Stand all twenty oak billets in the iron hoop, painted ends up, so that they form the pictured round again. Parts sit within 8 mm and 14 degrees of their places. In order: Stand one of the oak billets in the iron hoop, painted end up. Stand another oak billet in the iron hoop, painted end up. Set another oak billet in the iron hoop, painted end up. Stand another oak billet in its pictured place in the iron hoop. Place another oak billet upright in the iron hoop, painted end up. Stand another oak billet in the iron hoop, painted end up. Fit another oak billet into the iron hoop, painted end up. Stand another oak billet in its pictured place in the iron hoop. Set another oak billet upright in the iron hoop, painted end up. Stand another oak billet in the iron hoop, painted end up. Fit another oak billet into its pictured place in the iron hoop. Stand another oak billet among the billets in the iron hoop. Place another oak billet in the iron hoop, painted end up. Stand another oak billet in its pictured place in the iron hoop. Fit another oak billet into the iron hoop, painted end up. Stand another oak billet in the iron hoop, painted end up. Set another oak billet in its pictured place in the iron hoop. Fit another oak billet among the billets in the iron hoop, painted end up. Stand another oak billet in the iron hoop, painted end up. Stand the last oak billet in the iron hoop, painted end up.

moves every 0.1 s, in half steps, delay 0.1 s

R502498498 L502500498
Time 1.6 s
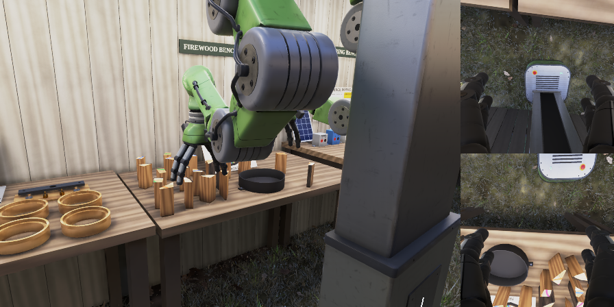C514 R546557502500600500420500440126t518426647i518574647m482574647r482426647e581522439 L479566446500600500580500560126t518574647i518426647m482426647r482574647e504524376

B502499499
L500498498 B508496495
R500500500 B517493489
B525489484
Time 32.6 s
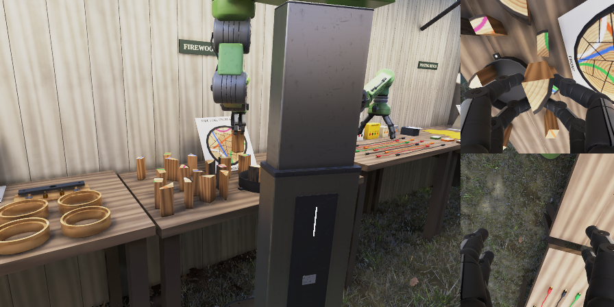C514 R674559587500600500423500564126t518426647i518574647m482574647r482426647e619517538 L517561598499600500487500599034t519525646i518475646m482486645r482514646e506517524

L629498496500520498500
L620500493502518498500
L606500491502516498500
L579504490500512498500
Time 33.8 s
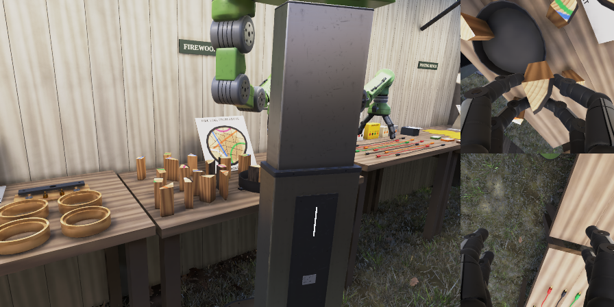C514 R674559587500600500423500564126t518426647i518574647m482574647r482426647e619517538 L554564596500600500506500600034t519525646i518475646m482486646r482514646e519518529

L500524498500506500500
L500540496
L498552496
L498560498
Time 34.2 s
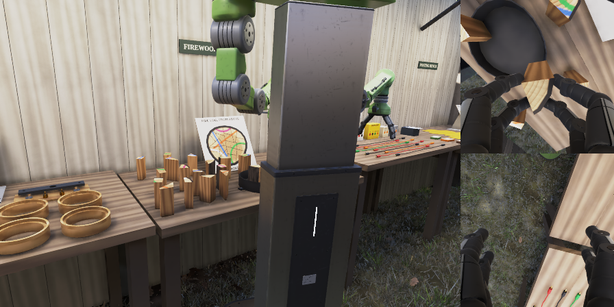C514 R674559587500600500423500564126t518426647i518574647m482574647r482426647e619517537 L554571596499600500509500600034t519525646i518475646m482486646r482514646e519522528

L498560498
L500552498
L500544498
L500538498
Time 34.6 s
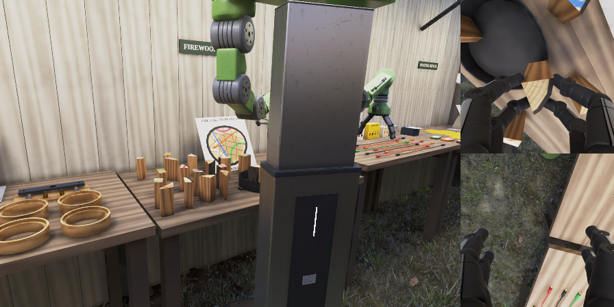C514 R674559587500600500423500564126t518426647i518574647m482574647r482426647e619517537 L554583596499600499508501600034t519525646i518475646m482486646r482514646e518527528

L500536498
L500534500
L500528500
L498520498
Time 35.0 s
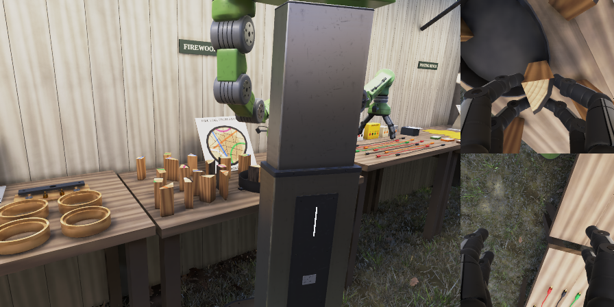C514 R674559587500600500423500564126t518426647i518574647m482574647r482426647e619517537 L554592596499600499508501600034t519525646i518475646m482486646r482514646e519529528

L498512498t500493498i500511497m500509497r500490496
Lt499500500i500501500m500501500r500499500
Lt500501500i500499500m500499500r500501500
Lt500502500i500499500m500499500r500502500
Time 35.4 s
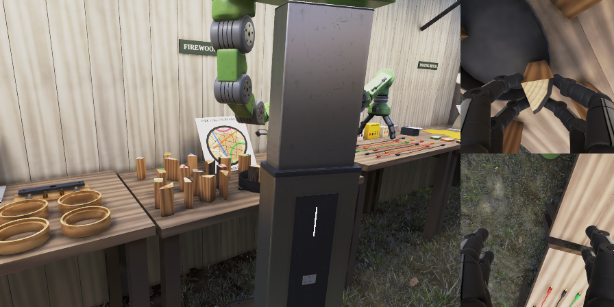C514 R674559587500600500423500564126t518426647i518574647m482574647r482426647e619517538 L554594597500600500508500600038t519527646i518472646m482484646r482516646e519529528

Lt500502500i500499500m500498500r500502500
Lt500502500i500499500r500502500
Li500499500
Lt500499500
Lt500502500i500496500m500494500r500506500
Lm500488500r500512500
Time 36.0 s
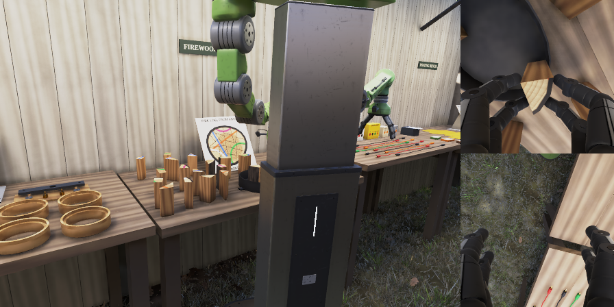C514 R674559587500600500423500564126t518426647i518574647m482574647r482426647e619517537 L554594597500600500508500600042t519528646i518470646m482482646r482519646e518530528

hold
Lt500501501i500499500m500492500
Li500501500
Li500502500
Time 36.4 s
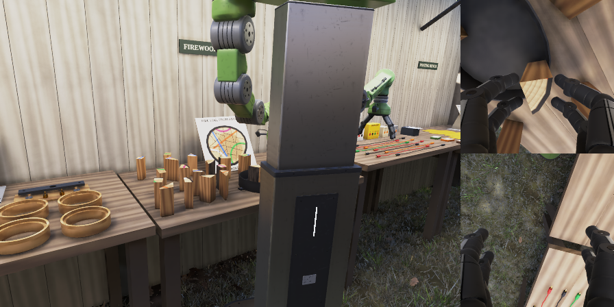C514 R674559587500600500423500564126t518426647i518574647m482574647r482426647e619517537 L554594597500600500508500600046t519530647i518469646m482470646r482530647e518530528

Lr500501500
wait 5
L498500496
hold
L498498498
hold
L498496498
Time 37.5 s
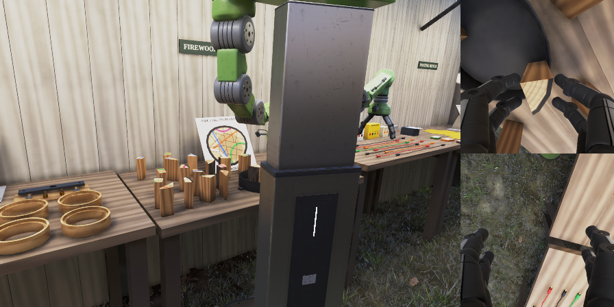C514 R674559587500600500423500564126t518426647i518574647m482574647r482426647e619517537 L554594597500600500508500600045t519530647i518469646m482470646r482530647e518530528

L498486498
L500470498
L500454496500500502500
L500446496
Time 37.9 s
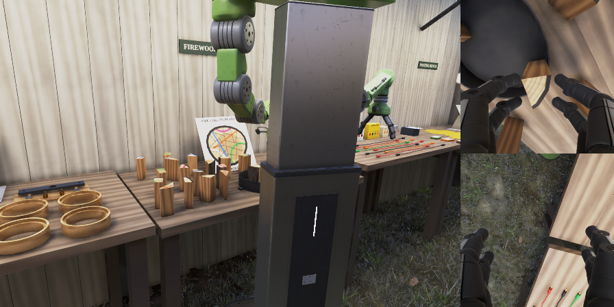C514 R674559587500600500423500564126t518426647i518574647m482574647r482426647e619517537 L554588596499600500508500600045t519530647i518469646m482470646r482530647e518528528

L500450498
L498464498
L498480498
hold
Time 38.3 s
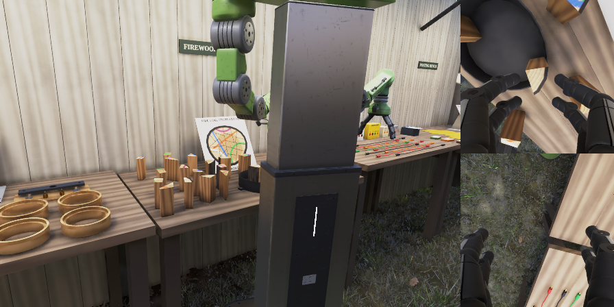C514 R674559587500600500423500564126t518426647i518574647m482574647r482426647e619517538 L554580596499600500508500600045t519530647i518469646m482470646r482530647e519525528

hold
hold
B499498504
B494493514
B488486529
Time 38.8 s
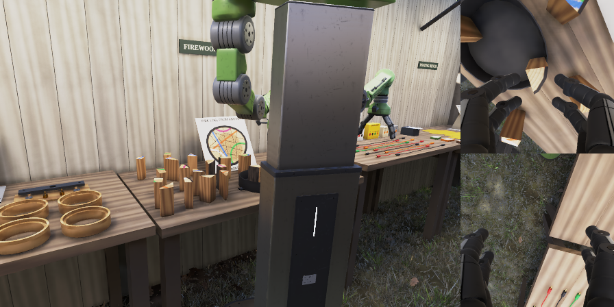C514 R673559588500600500423500564126t518426647i518574647m482574647r482426647e619517538 L553580596499600500508500600045t519530647i518469646m482470646r482530647e520525527

B483478544
B479472555
B476468563
B474465569
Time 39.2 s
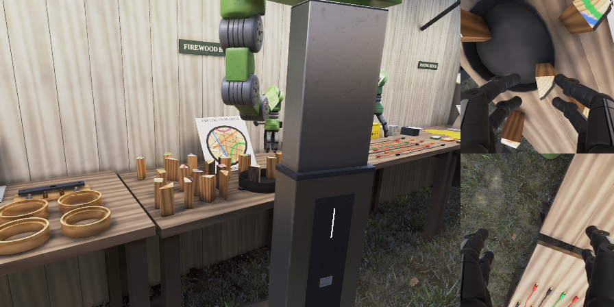C514 R670558599500600500415500552126t518426647i518574647m482574647r482426647e624517543 L549580590499600500493500600045t519530647i518469646m482470646r482530647e527525516

B474465570
B475466568
B477469562
B480474553
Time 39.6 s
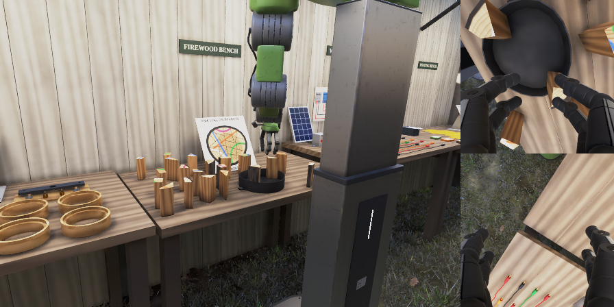C514 R661559615500600500406500533126t518426647i518574647m482574647r482426647e628517550 L546580581499600500472500596045t519530647i518469646m482470646r482530647e539525503

B485480540
B490487527
B496495512
hold
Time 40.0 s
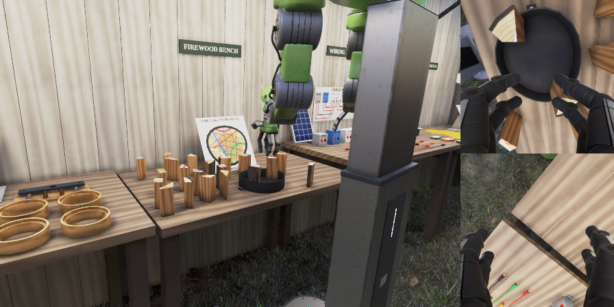C514 R656559622500600500403500522126t518426647i518574647m482574647r482426647e629517553 L545580576499600499462500592045t519530647i518469646m482470646r482530647e544525499

hold
hold
hold
hold
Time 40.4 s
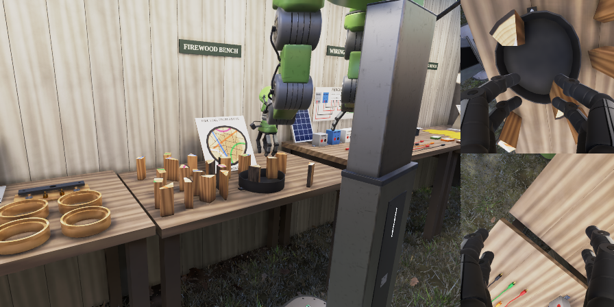C514 R654559622500600500403500522126t518426647i518574647m482574647r482426647e629517553 L543580576499600499462500593045t519530647i518469646m482470646r482530647e544525499

hold
hold
hold
hold
